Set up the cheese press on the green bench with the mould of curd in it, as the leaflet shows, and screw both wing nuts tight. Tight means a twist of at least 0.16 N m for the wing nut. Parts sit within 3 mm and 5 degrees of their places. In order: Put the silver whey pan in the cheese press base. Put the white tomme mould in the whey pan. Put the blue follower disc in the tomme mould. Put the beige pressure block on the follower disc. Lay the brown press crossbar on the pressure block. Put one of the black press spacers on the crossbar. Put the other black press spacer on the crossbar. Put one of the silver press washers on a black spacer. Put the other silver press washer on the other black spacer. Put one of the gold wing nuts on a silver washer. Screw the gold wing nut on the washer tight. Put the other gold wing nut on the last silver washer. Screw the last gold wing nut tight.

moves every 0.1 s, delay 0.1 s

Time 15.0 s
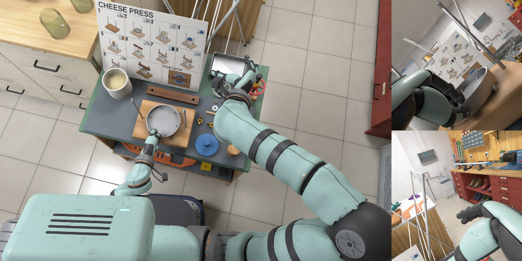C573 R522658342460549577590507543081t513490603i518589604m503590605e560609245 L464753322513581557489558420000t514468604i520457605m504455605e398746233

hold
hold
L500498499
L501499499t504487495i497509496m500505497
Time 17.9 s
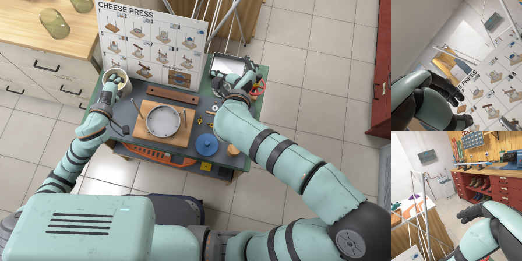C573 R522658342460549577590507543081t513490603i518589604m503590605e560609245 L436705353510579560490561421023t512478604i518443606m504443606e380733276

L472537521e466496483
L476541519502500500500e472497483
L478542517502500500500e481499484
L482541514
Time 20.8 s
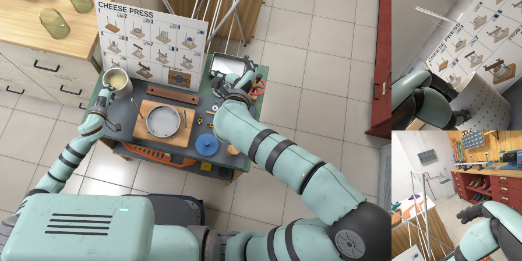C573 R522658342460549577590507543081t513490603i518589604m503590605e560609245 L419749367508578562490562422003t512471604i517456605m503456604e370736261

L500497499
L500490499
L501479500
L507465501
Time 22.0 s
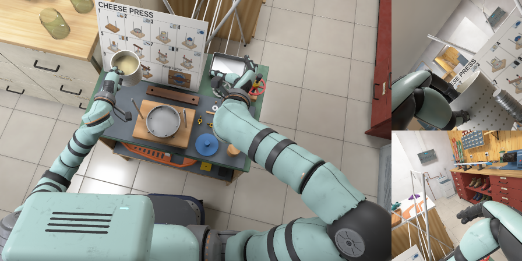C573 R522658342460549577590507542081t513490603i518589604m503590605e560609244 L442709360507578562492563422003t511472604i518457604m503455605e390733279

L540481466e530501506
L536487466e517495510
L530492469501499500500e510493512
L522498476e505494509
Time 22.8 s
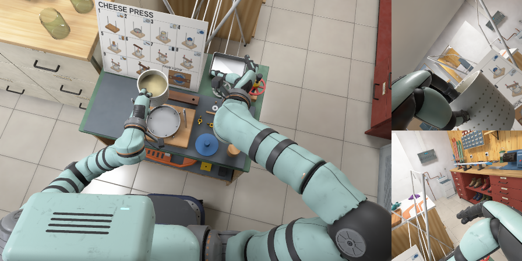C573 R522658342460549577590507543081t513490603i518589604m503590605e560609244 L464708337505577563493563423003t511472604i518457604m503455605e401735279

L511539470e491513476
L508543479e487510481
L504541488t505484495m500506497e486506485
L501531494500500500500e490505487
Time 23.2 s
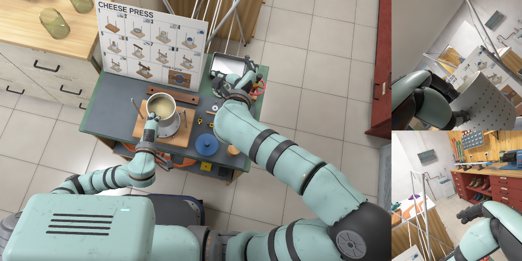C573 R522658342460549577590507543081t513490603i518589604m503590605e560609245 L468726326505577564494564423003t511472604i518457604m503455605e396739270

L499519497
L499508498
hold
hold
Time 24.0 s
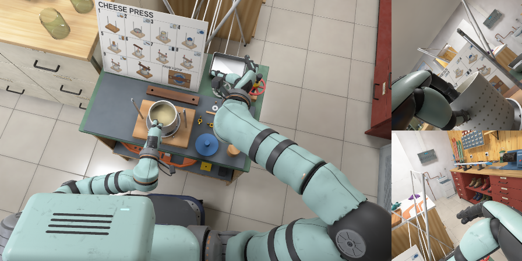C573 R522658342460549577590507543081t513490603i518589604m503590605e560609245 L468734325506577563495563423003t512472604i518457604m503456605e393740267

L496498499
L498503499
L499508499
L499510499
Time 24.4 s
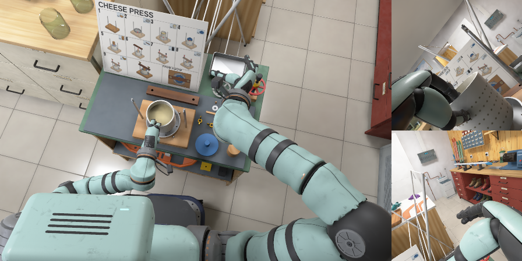C573 R522658342460549577590507543081t513490603i518589604m503590605e560609245 L466735326508578563496563422003t512472604i518457604m503456605e392740266

L499509499
L499504498
L499499498
hold
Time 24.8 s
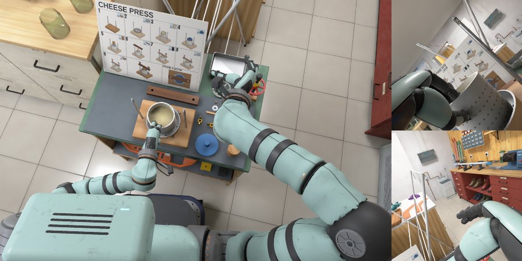C573 R522658342460549577590507543081t513490603i518589604m503590605e560609245 L466739326508578563496563422003t512472604i518457604m503456605e391740266

hold
L500495499
L500491499
L499490499
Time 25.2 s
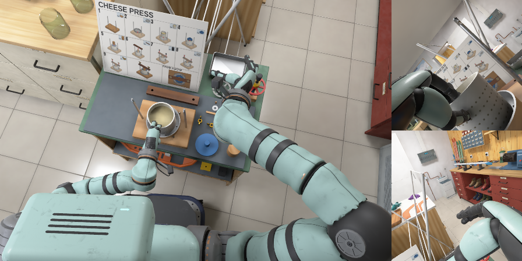C573 R522658342460549577590507543081t513490603i518589604m503590605e560609245 L466738326508578563496563422003t512472604i518457604m503456605e391740266

L499491499
hold
hold
Lt504484494i499506498
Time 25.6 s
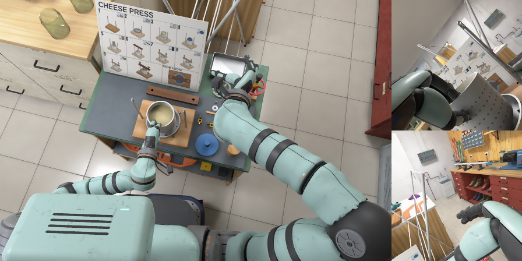C573 R522658342460549577590507543081t513490603i518589604m503590605e560609245 L466736326508578563496563422003t512472604i518457604m503456605e392740266

hold
L500497498
L501496498505500503500
L502495497508500505500i499509496m501504497e500497508
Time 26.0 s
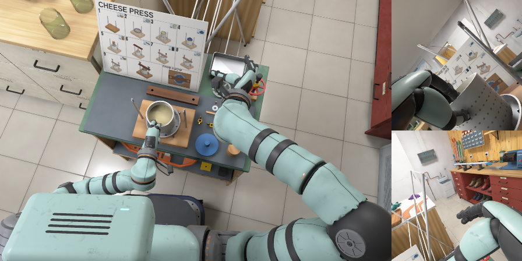C573 R522658342460549577590507543081t513490603i518589604m503590605e560609245 L467736326505575566494566425003t513472604i518455605m503456605e392740266

L501496497507500505500
L500498498505500504500
L500500499i500506497
L500503499502500500500
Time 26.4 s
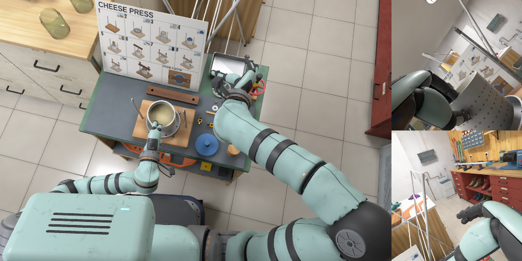C573 R522658342460549577590507543081t513490603i518589604m503590605e560609245 L467736326502572570491570429003t513472604i517457604m504456604e392739268

L499504498
L499504498
hold
hold
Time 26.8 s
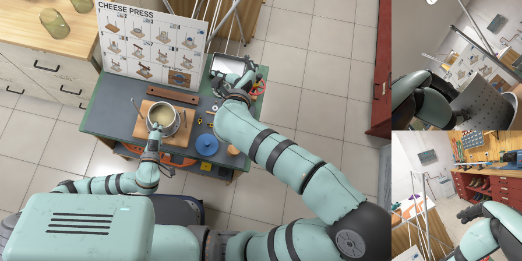C573 R522658342460549577590507543081t513490603i518589604m503590605e560609245 L467738326502571570491570429003t513471604i518456604m504455605e391740268

hold
L499494499
L499491499
L499490498
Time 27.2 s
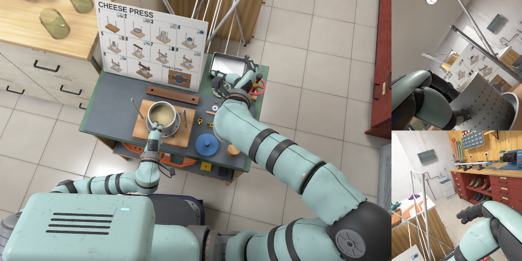C573 R522658342460549577590507543081t513490603i518589604m503590605e560609245 L467737326502571570491570429003t513471604i518456604m504455605e392740268

L500491498
hold
L499496499
hold
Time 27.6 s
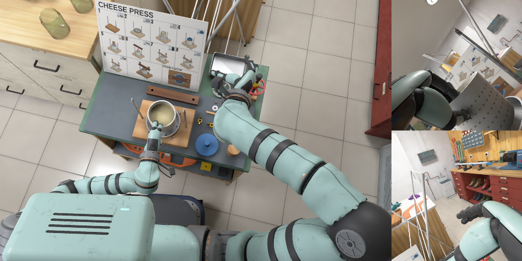C573 R522658342460549577590507543081t513490603i518589604m503590605e560609245 L467735326502571570491570429003t513471604i518456604m504455605e392740268

hold
hold
hold
L499498498
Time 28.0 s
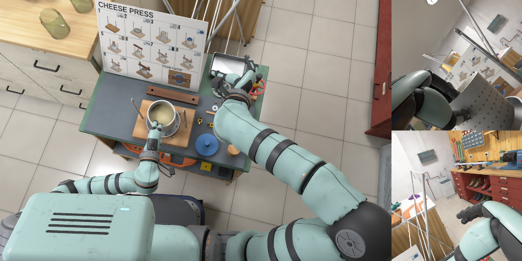C573 R522658342460549577590507543081t513490603i518589604m503590605e560609245 L467735326502571570491570429003t513471604i518456604m504455605e392740268

hold
hold
hold
L499500496500500498500t502485494i499507498
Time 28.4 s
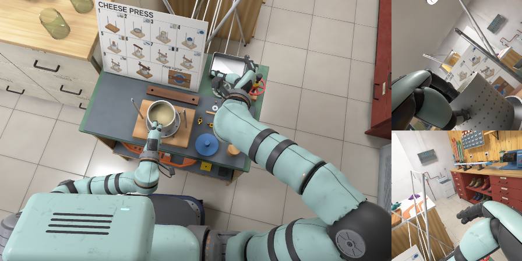C573 R522658342460549577590507543081t513490603i518589604m503590605e560609245 L467735325502571570491570429003t513471604i518456604m504455605e392740268

L499502494499500496500
L499503496500500496500
L499504498
L499505498e498499502
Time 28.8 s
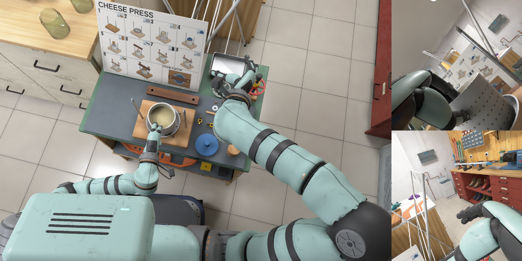C573 R522658342460549577590507543081t513490603i518589604m503590605e560609245 L467738324506572569495569428004t512471603i518455605m504455604e391740266

L499504499e498499502
L499501499e500499501
hold
hold
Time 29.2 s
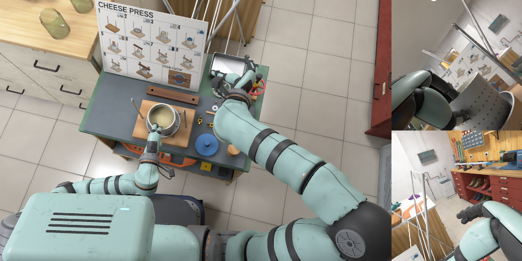C573 R522658342460549577590507543081t513490603i518589604m503590605e560609245 L467739324505572569495569428003t512471603i518455605m504455604e390740266

hold
hold
R500499498499500501500
R500502497498501505500
R501504495497501509500
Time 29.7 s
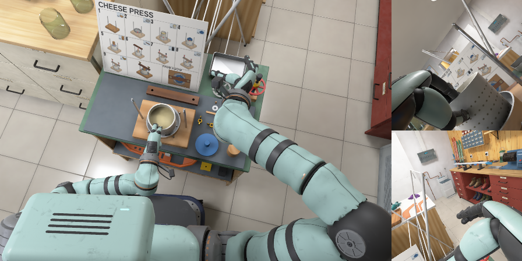C573 R522658342459549577590509542081t513490603i518589604m503590605e561609244 L467739324506572569495569428003t512471603i518455605m504455604e390740266

R501507493494502515500e510506497
R500509491492502520500e512507495
R499510489491502525500e517511494
R496511487490503531500e521515493 Li499509497
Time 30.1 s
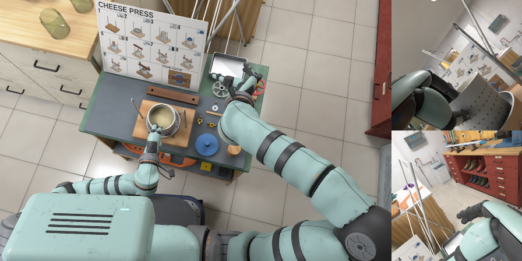C573 R522662339449544574585536538081t513490603i518589604m503590605e568613242 L467739324506572569495569428003t512471603i518455605m504455604e390740266

R493508486489504537500e523519492
R490504486488503541500e524522492
R487498486488504546500e526526491
R486490487488505552500e526530491
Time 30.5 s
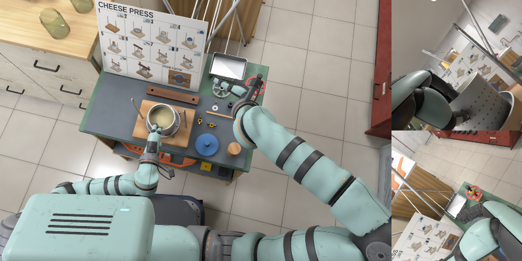C573 R518665333434520572551583524081t513490603i518589604m503590605e578623238 L467739324506572569495569428003t512471603i517455605m504455604e390740266

R489482490488506556500e526535491
R494474493488507559500e526539491
R502469496488509562500e524543492
R513467500487511565500e522547492
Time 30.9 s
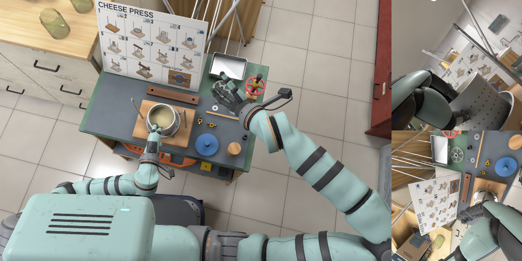C573 R515655331444477580469595506081t513490603i518589604m503590605e589639234 L467739324506572569495569428003t512471603i517455605m504455604e390740266

R525470504486512566500e519550493
R535478507484513566500
R542490509481514565500
R544505511478513564500e507554499
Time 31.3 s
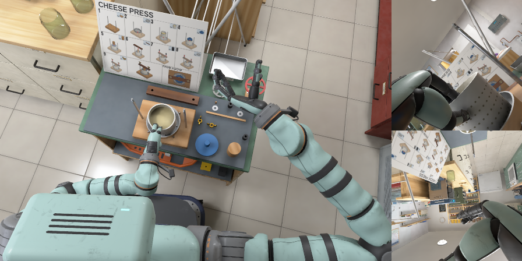C573 R530644334496465594403525505081t513490603i518589604m503590605e595660231 L467739324506572569495569428003t512471603i517455605m504455604e390740266

R542521511476513561500e502557502
R535536510473511558500e498555503
R524549508470509554500e495551503
R512561506466507551500e491547506
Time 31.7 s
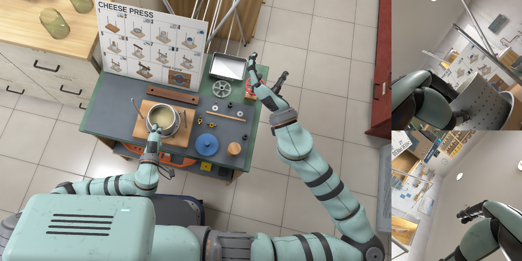C573 R548658339525516596422445529081t513490603i518589604m503590605e595684232 L467739324505572569495569428003t512471603i517455605m504455604e390740266

R499572503462505547500e489542506
R487581498459503543500e488536507
R477582491458502539500e488531506
R470577483459501533500e489526505
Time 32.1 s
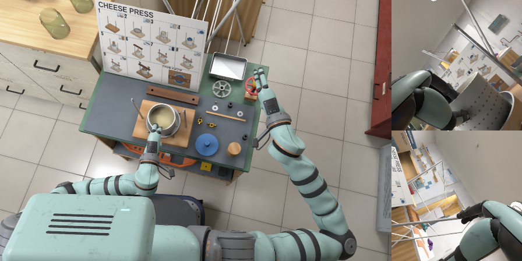C573 R546694339497575566472436571081t513490603i518589604m503590605e590701235 L467739324505572569495569428003t512471603i517455605m504455604e390740266

R466566477462499528500e489521506
R465553475466498523500e490517506
R466540475470497519500e491514506
R471529477475497514500e492511506
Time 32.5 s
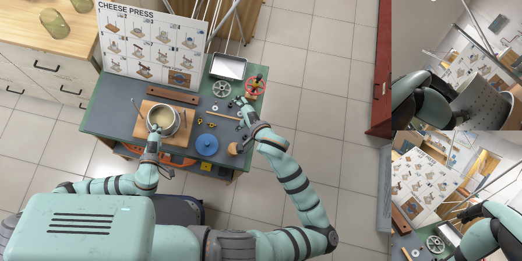C573 R530722328461590519491475596081t513490603i518589604m503590605e585710237 L467739324505572569495569428003t512471603i517455605m504455604e390740266

R477520480481497510500e494509504 Lt504485495i500510495m500504498
R484512485487498507500e496506503
R491505491493499504500e498503502
R496500497 Li499507497
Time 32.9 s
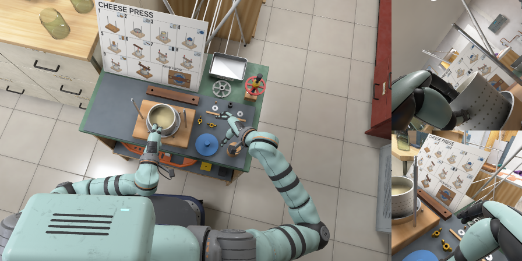C573 R520731320448585495489499599081t513490603i518589604m503590605e583713238 L467739324505572569495569428003t512471604i518457604m503455604e390740266

hold
hold
R499498499500500500500
L499498499500500500500
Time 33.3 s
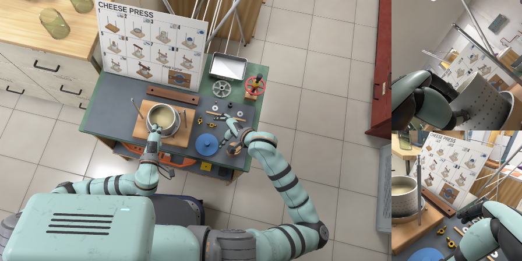C573 R520731320447585494489500599081t513490603i518589604m503590605e583713238 L467739324505572569495569428003t512471604i517456604m503455605e390740266

L499498501498500500500
L499498502496500499500
L498498502496500498500
L498498503496500498500
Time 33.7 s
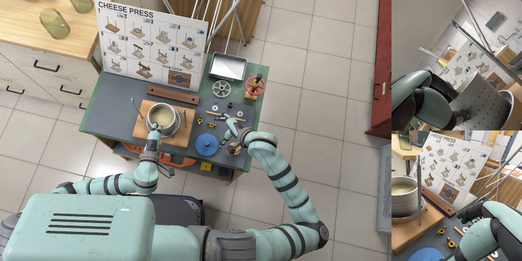C573 R520731320447585494489500599081t513490603i518589604m503590605e583713238 L467739325506576565495565424003t512471604i517456604m503455605e391740266

hold
L500499501499500500500t503489496i500506498m500503498
L500500500t501496499i500502499m500501499
Lt500501500i500499500m500499500
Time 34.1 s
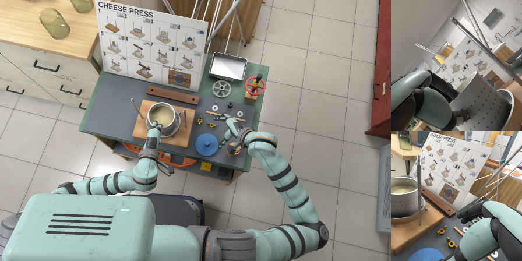C573 R520731320447585494489500599081t513490603i518589604m503590605e583713238 L467740326507578562496562422004t512471603i518455605m503455605e392740266

Lt500501500m500499500
L499499500t500502500i500499500m500498500
Lt500503500i500498500m500498500
Lt501505500i500493500m500493500
Lt501506500i500492500m500493500
R499500498t500502501i500498501m500497500 L499497499t501504501
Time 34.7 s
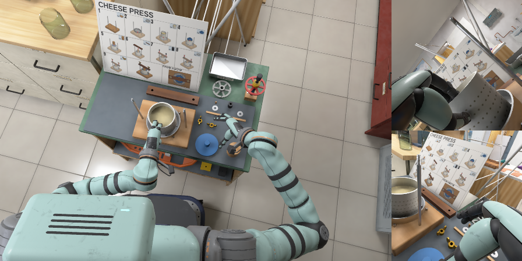C573 R520731320447585494489500599081t513490603i518589604m503590605e583713238 L467740326507578562496563422016t513477604i518448605m503448605e392740266

R495508495t500508501i500492501m500492500 L499489499t500500501i500497501
R491518493t500511501i500489501m500488500 L499482499t500498501m500499501
R490527491t500513500i500488500m500488500 L498482498e504499504
R490532491t500512500i500489500m500488500 L495485499m500499500e500498504
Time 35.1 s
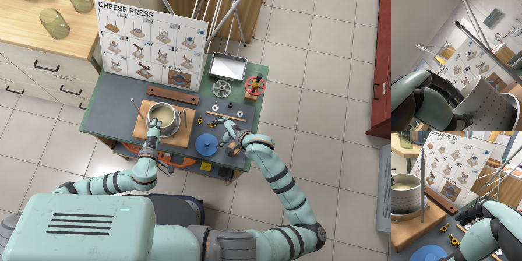C573 R518737318447584494489500599068t513499605i518579606m504580605e579718234 L467735326507578562495563422019t513477605i518445605m503445605e393740267

R491527494t500512500i500489500m500488500 L485485500499501499500e489498502
R492517497t500507500i500489500m500488500 L473484501498502498500e477496500
R495508499t500506500i500495500m500495500 L461482507497503498500e466492502
Rt500504500i500496500m500496500 L455479513496504499500e459486504
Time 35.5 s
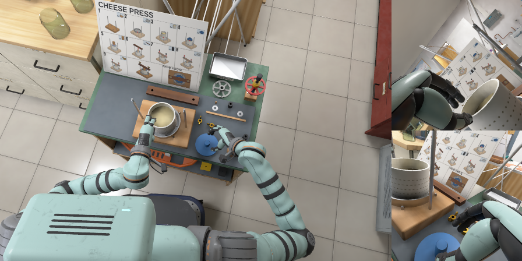C573 R514748316447584494489500599042t513511605i518565606m504565605e575723231 L459729327510579560495561421019t513477605i518445606m503445605e383738268

Rt500504500 L455478518496504499500e458481507
Rt500501500i500498500m500499500 L457478522497504498500e458476510
Rt500509499i500493499m500496499 L459477526497503498500e459472511
Rt500502500i500498500m500499500 L460477528497503499500e461468511
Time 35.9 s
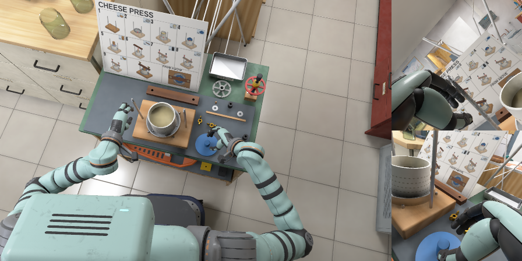C573 R514748316447585494489500599036t513515605i518563605m504563605e575724231 L439720336515582555491556418019t513477605i518445606m503445605e365728272

Ri500501500 L461477528496504499500e461463508
Rt500497500 L460476526496504498500e462461504
Rm500501500 L459473522497504498500e463459499
Rt500499500 L458472518497504498500e465457494
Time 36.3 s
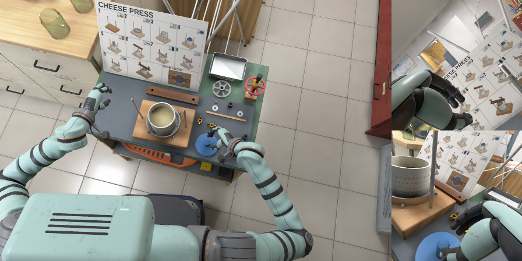C573 R514748316447585494489500599033t513517604i518562605m504562605e575724231 L422710348520585548487551415019t513477605i518445606m503445605e347710274

L458471513496504498500e468456489
L457469509496504499500
L458468509496504499500
L460469510496504498500
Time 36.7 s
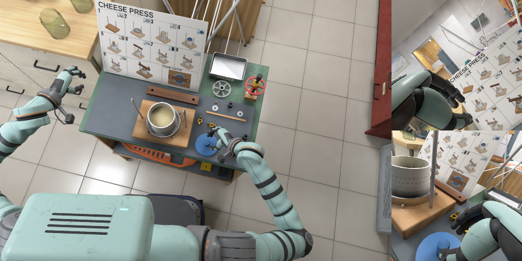C573 R514748316447585494489500599034t513516604i518562605m504563605e575723231 L404697354525587542482546413019t513477605i518445606m503445605e334690268

L463471511497503498500
L468474511497503499500
L477480508498502499500
L486487505499501499500
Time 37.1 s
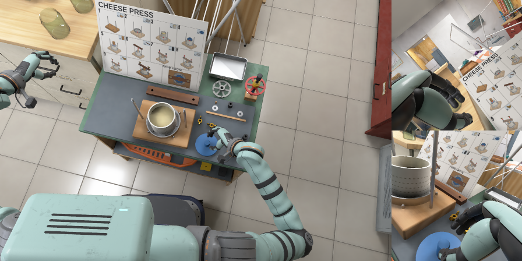C573 R514748316447585494489500599034t513516604i518562605m504563605e575723231 L388685359529589536479542412019t513477605i518445606m503445605e331678265

L494494502
hold
L500498499
hold
hold
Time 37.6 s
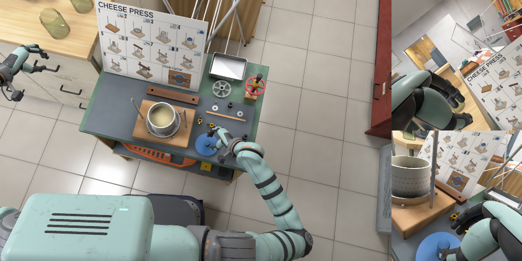C573 R514748316447585494489500599034t513516604i518562605m504563605e575723231 L386683361530589535478542412019t513477605i518445606m503445605e331677265

hold
R501498499 L501499498
L502499498
R500498498
hold
L500499499
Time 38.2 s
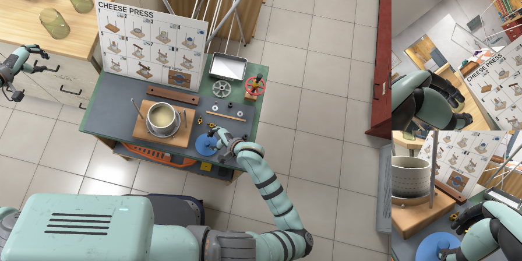C573 R514748316447585494489500599034t513516604i518562605m504563605e575723231 L386684361530589535478542412019t513477605i518445606m503445605e331677265

hold
R500502500
R498508501
R496513501
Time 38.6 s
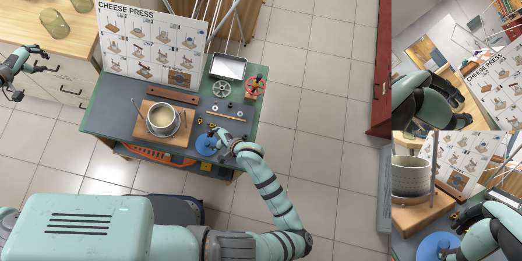C573 R514750316447585494489500599034t513516604i518562605m504563605e574724231 L386684361530589535478542412019t513477605i518445606m503445605e331677265

R495515501
R495515500t500505500i500495500m500495500
R496512500
R498507500t500505500i500495500m500495500
